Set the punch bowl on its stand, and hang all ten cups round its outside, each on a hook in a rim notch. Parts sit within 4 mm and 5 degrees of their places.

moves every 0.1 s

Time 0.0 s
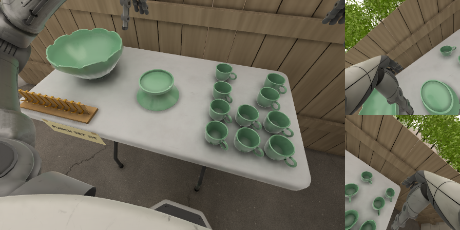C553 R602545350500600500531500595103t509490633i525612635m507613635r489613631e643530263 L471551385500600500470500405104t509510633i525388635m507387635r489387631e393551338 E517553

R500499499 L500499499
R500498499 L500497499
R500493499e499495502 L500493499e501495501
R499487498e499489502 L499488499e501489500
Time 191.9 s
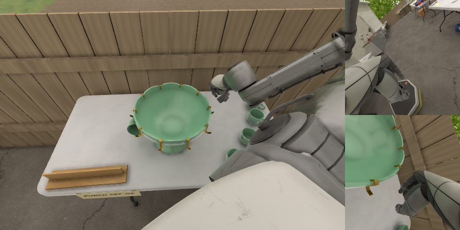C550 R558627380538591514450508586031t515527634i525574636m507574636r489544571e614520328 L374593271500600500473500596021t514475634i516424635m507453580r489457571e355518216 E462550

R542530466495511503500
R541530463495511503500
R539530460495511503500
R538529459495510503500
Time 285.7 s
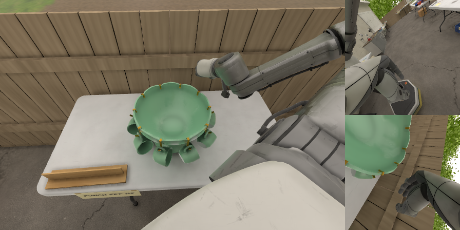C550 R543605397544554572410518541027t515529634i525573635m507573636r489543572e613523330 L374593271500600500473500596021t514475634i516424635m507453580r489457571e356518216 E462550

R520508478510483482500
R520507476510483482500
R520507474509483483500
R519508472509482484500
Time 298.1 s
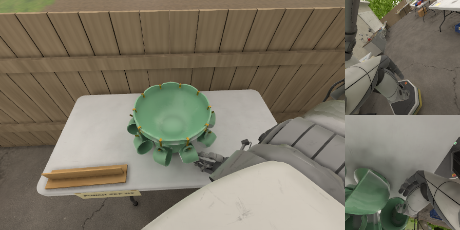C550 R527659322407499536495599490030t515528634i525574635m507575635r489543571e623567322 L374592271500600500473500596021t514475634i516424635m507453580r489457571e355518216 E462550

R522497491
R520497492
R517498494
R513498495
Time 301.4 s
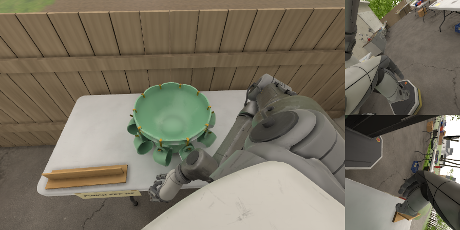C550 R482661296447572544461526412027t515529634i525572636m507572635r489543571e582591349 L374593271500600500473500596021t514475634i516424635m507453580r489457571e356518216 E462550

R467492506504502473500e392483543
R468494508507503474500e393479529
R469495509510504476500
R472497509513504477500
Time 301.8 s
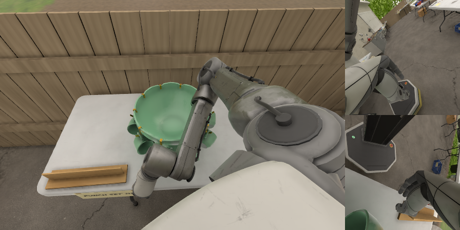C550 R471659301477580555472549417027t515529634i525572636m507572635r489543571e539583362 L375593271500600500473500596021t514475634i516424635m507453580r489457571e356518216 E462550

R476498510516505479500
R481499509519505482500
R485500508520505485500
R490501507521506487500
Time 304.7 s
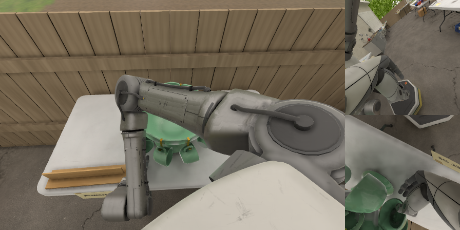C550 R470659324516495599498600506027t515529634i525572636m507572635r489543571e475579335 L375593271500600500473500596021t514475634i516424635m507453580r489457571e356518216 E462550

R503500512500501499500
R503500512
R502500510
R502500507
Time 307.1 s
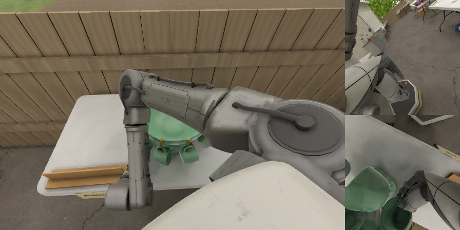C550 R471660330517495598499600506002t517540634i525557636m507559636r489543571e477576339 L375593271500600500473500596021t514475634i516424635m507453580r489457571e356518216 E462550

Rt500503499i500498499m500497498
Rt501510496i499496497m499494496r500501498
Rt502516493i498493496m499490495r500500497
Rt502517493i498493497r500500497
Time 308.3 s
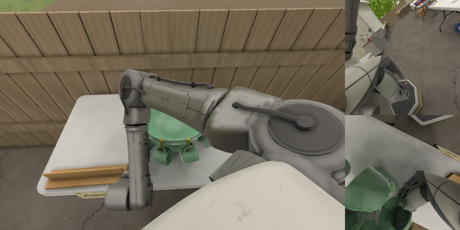C550 R471660330517495598499600506000t517543634i525556635m506558635r489545562e477576339 L375593271500600500473500596021t514475634i516424635m507453580r489457571e356518216 E462550

Rt501516494r500501498
Rt500516494r500502499
Rt500516494
Rt500516494
Rt500516494
Rt500516494
R501497500t500516494
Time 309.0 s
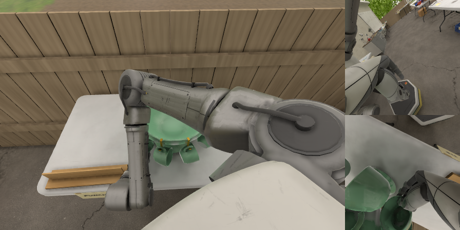C550 R471660330517495598499600506000t517543634i525556635m506558635r489547560e477576339 L375593271500600500473500596021t514475634i516424635m507453580r489457571e356518216 E462550

R500495499t500516494
R500494499t500516494
R500494499t500516494
R500495499t500516494
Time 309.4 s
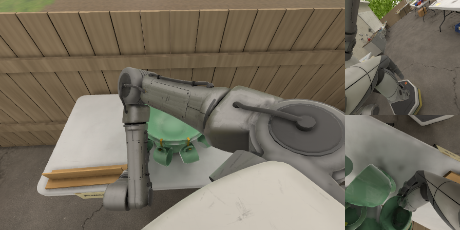C550 R470658330517495598499600506000t517543634i525556635m506558635r489547560e477575339 L375593271500600500473500596021t514475634i516424635m507453580r489457571e356518216 E462550

R501496499t500516494
Rt500516494
Rt500516494
Rt500516494
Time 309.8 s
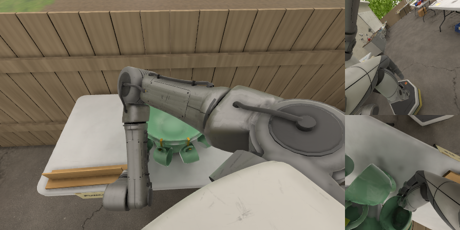C550 R470657330517495598499600506000t517543634i525556635m506558635r489547560e477575339 L375593271500600500473500596021t514475634i516424635m507453580r489457571e356518216 E462550

R501499500t499516494
Rt499516494
Rt499516494
Rt499516494
Rt499516494
Rt499516494
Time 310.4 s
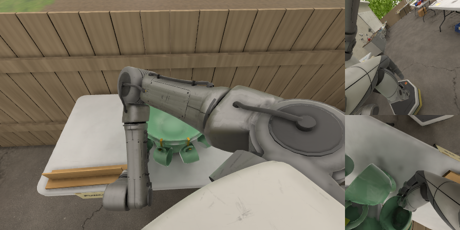C550 R470657330517495598499600506000t517543634i525556635m506558635r489547560e477575339 L375593271500600500473500596021t514475634i516424635m507453580r489457571e356518216 E462550

Rt499516494
Rt499516494
Rt499516494
Rt499516494
Rt499516494
R501499500499499500500t499516494
R502498499498497499500t499516494
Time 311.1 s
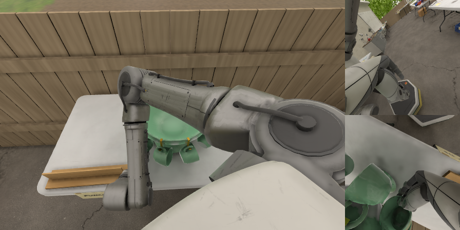C550 R470657330516496599499600505000t517543634i525556635m506558635r489547560e477574339 L375593271500600500473500596021t514475634i516424635m507453580r489457571e356518216 E462550

R502499499498495497500t499516494
R502500499498494497500t498516494
R503501500498496498500t498516494
R503503500499498499500t498516494
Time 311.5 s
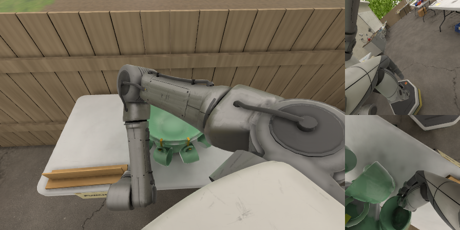C550 R470657330509498600503600502000t517543634i525556635m506558635r489547560e476573340 L375593271500600500473500596021t514475634i516424635m507453580r489457571e356518216 E462550

R502504501t498516494i498493497
R501503500t498516494
R501501500t498516494
Rt498516494
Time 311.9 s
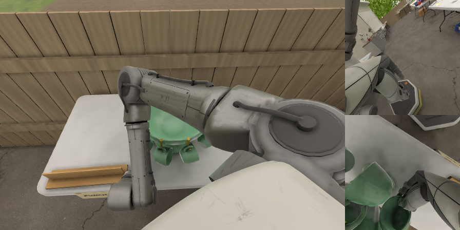C550 R470659330509498600503600502000t517543634i525556635m506558635r489547560e477574339 L375593271500600500473500596021t514475634i516424635m507453580r489457571e356518216 E462550

Rt498516494
Rt498516494
Rt498516494
Rt498516494
R501497500t498516494
R501497499t497516494
R500498498t497516494
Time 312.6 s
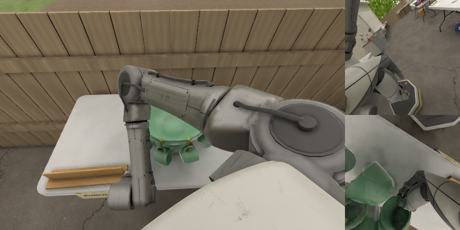C550 R470658330509498600503600502000t517543634i525556635m506558635r489547560e477574340 L375593271500600500473500596021t514475634i516424635m507453580r489457571e356518216 E462550

R500500498t497516494
R500501499t497516494
R501501500t497516494
Rt497516494
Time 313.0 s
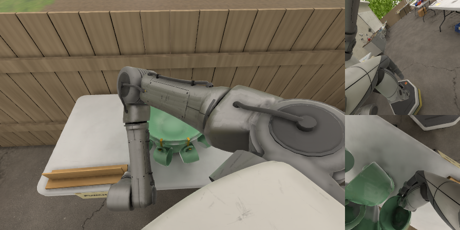C550 R470659330509498600503600502000t517543634i525556635m506558635r489547560e476574339 L375593271500600500473500596021t514475634i516424635m507453580r489457571e356518216 E462550

Rt497516494
Rt497516494
Rt497515494
R501500500t498507498i499497499m500496498
R501501500t500499500i500501500m500500501
Rm500501500
Ri500501500
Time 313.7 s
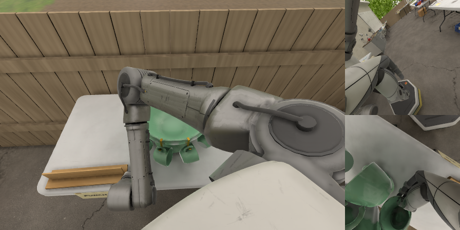C550 R470659330509498600503600502001t517541634i525557635m507559636r489547560e476574339 L375593271500600500473500596021t514475634i516424635m507453580r489457571e356518216 E462550

Rt500500499i500501500m500501499
Rt500499500i500502500m500501500
Rt499495500i500506500m500506500r500499501
Rt498491500i500510500m500509499r500498505
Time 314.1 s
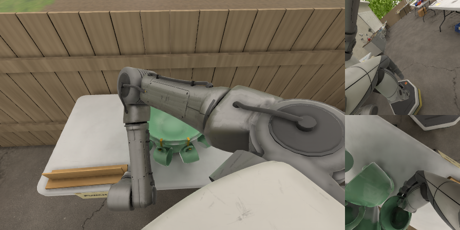C550 R470659330509498600503600502005t517539634i525560635m507562636r489547561e476574339 L375593271500600500473500596021t514475634i516424635m507453580r489457571e356518216 E462550

R501499498t498488500i500512500m500511499r500499506
R501499496t498490500i500510500m500509500r500499506
R501499491t499495500r500499505
R501499486i500503500r500498505
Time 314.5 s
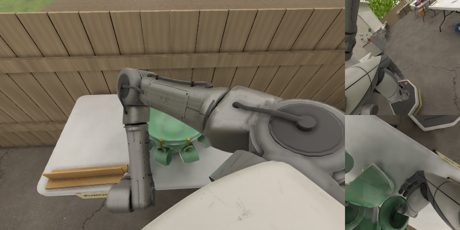C550 R470659328509498600503600502029t515527634i525573635m507573635r489545568e476575338 L375593271500600500473500596021t514475634i516424635m507453580r489457571e356518216 E462550

R501499481
R501498478
R501498478
R500499480
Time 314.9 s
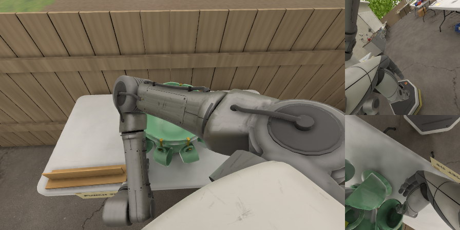C550 R470659319509498600503600502030t515527634i525574635m507574635r489543571e473579334 L375593271500600500473500596021t514475634i516424635m507453580r489457571e356518216 E462550

R500499484
R501499489
R501499494
hold
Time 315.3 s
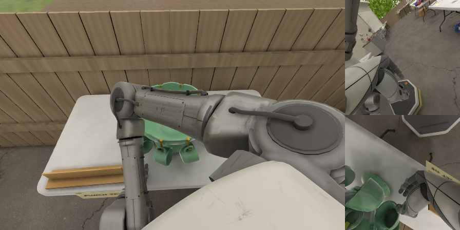C550 R469659314509498600503600502030t515527634i525574635m507574635r489543571e472581331 L375593271500600500473500596021t514475634i516424635m507453580r489457571e356518216 E462550

hold
R501499500499500500500
R497494500497501500500
R491488500495502501500t500505499i500498499m500498499r500500499
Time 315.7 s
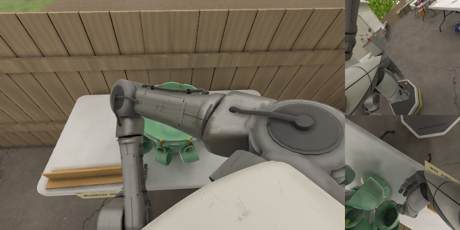C550 R468657314510501600503600499030t515527634i525574635m507574635r489543571e472580332 L375593271500600500473500596021t514475634i516424635m507453580r489457571e356518216 E462550

R481480504491505502500t500501500i500499500m500499500r500501500
R471474509489509503500t500502500m500499500
R464474519489513503500t500507499i500497500m500497499r500500498
R460479529491516502500t501514497i499493499m500493498r500500497e508471518
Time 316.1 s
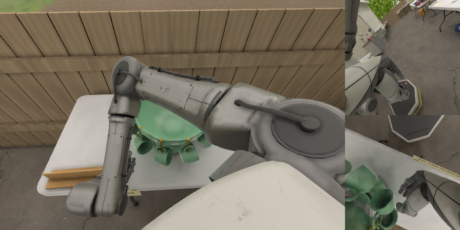C550 R457649318521515597499599485025t515531633i525572635m507572635r489544571e474568339 L375593271500600500473500596021t514475634i516424635m507453580r489457571e356518216 E462550

R463489538497519501500t500498501i500500501m500501501r500500501
R470500542502520500500i501503501r500500502
R482512539507520499500
R492520534510520497500m500501500
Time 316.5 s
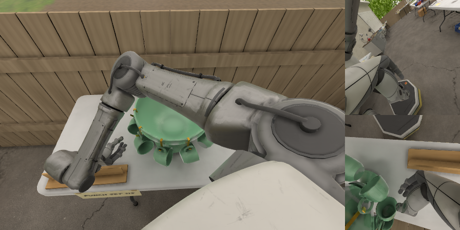C550 R445649336553512584495599489027t515530634i526572636m507573636r489544571e475566341 L375593271500600500473500596021t514475634i516424635m507453580r489457571e357517216 E462550

R500524525511517496500
R505523515511513496500
R506518507508509497500
R506511502506505498500
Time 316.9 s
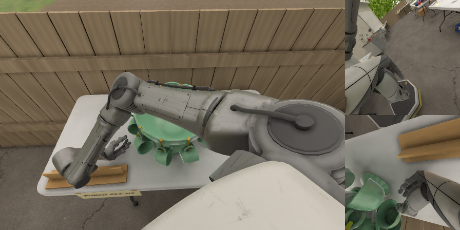C550 R446657342568499574499600502027t515529634i526573636m507572635r489544571e473577333 L375593271500600500473500596021t514475634i516424635m507453580r489457571e357517216 E462550

R504505500503502499500
R502502499
hold
hold
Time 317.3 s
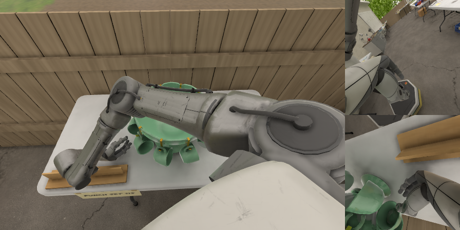C550 R447658342569496572501600504027t515529634i526573636m507572635r489544571e472579332 L375593271500600500473500596021t514475634i516424635m507453580r489457571e357517216 E462550

R504499502
R506499504
R507500506
R508500508
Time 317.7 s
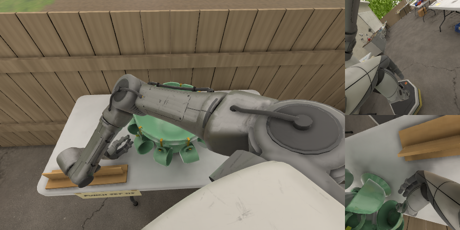C550 R449659344569496572501600504027t515529634i526573636m507572635r489544571e473579334 L375593271500600500473500596021t514475634i516424635m507453580r489457571e357517216 E462550

R509500509
R510500509
R510500508
R509500508
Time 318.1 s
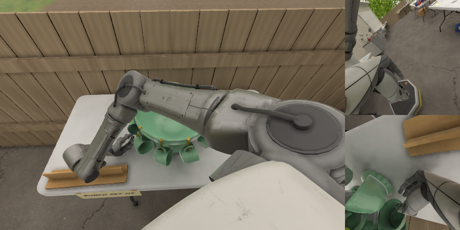C550 R452659348569496572501600504027t515529634i526573636m507572635r489544571e476578337 L375593271500600500473500596021t514475634i516424635m507453580r489457571e356517216 E462550

R509500509501500499500
R509500509
R509500508e503497504
R509500508
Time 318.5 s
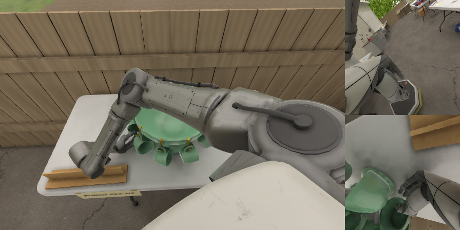C550 R455659351569495572502600505027t515529634i526573636m507572635r489544571e478577339 L375593271500600500473500596021t514475634i516424635m507453580r489457571e356517216 E462550

R508499507
R506499505
hold
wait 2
Rt501504500i500495500m500497500
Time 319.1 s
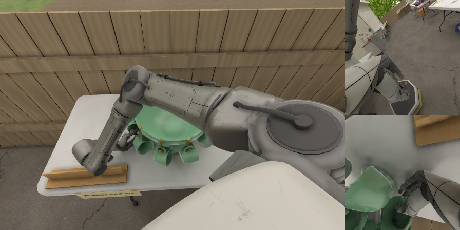C550 R457659353569495572502600505027t515529634i526573636m507572635r489544571e479577341 L375593271500600500473500596021t514475634i516424635m507453580r489457571e356517216 E462550

Rt501506500i500494500m500495500
Ri500494500
Rt501504500i500493500m500495500
Rt501504500i500494500m500495500
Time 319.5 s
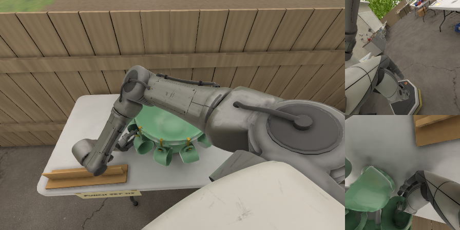C550 R457659353569495572502600505015t516535634i526566636m507567635r489544571e479577341 L375593271500600500473500596021t514475634i516424635m507453580r489457571e356517216 E462550

Rt501504500i500493499m500495500
Rt501504500i500493499m500495500
Rt501504500i500494500m500495500
Rt501504500m500495500
